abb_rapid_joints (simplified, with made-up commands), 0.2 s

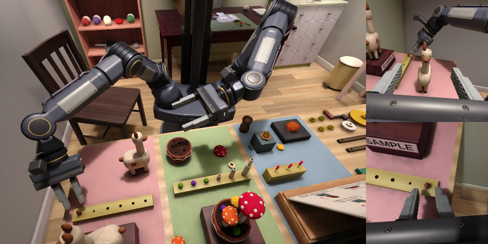R joints -3 48 -51 51 53 67 109, 691 -370 62, 52 28 -81, 47 -88 0, 26. L joints -26 21 -7 97 74 42 75, 508 -74 224, 33 -91 -24, -94 -34 0, 82. Torso joints 274. Base. Camera 881 -75 591, -69 1 -73, -1 100 2
T_ROB_R: MoveAbsJ [-3.5,48.5,-51.0,50.8,53.3,66.6,109.4], v10, fine, tool0;
T_ROB_R: g_MoveTo 25.9;
T_ROB_L: MoveAbsJ [-26.1,21.0,-7.1,96.9,73.9,41.9,75.2], v10, fine, tool0;
T_ROB_L: g_MoveTo 81.8;
Set_torso [273.6];
Set_base [0.0,0.0,0.0];

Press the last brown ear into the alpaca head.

T_ROB_R: MoveAbsJ [-3.2,49.8,-50.5,50.3,53.6,65.6,109.5], v60, fine, tool0;
Set_base [-0.1,0.1,0.0];
